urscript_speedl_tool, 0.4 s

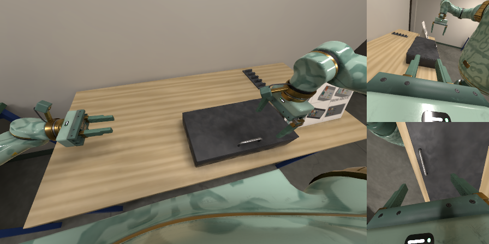R 313 362 257, 1 100 -4, -22 4 97, 110. L -249 339 228, 97 11 21, 22 -1 -98, 40. Base. Head -14 55. Camera 604, 0 82 57, 100 0 0

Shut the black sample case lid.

speedl(in_tool([-0.044, 0.024, -0.097, 0.00, 0.00, 0.00]), a=5) # right
rq_move(0) # right
speedl(in_tool([0.000, 0.000, 0.000, 0.00, 0.00, 0.00]), a=5) # left
rq_move(163) # left
set_base([0.000, 0.000, 0.000])
set_head([0.00, 0.00])
